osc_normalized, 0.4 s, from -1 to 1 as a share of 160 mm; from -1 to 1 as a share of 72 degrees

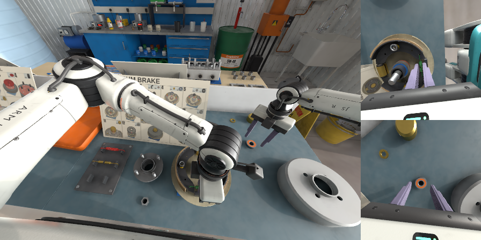R 512 -310 56, 0 0 -100, -64 -77 0, 64. L 268 -50 90, 0 0 -100, -100 -1 0, 14. Base. Head 6 47. Camera 149 9 537, 68 7 -73, 11 -99 0

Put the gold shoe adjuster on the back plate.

[0.000, 0.000, 0.000, 0.000, 0.000, 0.000, -0.01, 0.010, 0.071, 0.159, 0.000, 0.000, 0.000, 0.55, 0.000, 0.000, 0.000, 0.000, 0.000]
